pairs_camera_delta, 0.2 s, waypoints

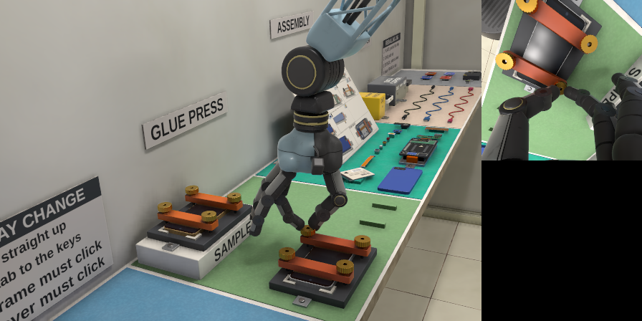R 122 109 928, 0 94 33, -100 -1 4, 6, tips 0 -15 172, 30 95 176, 0 14 176, -30 95 176. Base. Camera 1334, -7 -94 -34

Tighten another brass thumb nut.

position x=+2 y=+1 z=+3 rotation rx=+3.1 ry=+38.4 rz=+13.4 grip=-6 thumb thumb_x=+0 thumb_y=+17 thumb_z=-8 index index_x=+0 index_y=+0 index_z=+0 middle middle_x=+0 middle_y=-32 middle_z=-19 ring ring_x=+0 ring_y=+0 ring_z=+0 | base forward=+0 left=+0 turn_left=+0.0
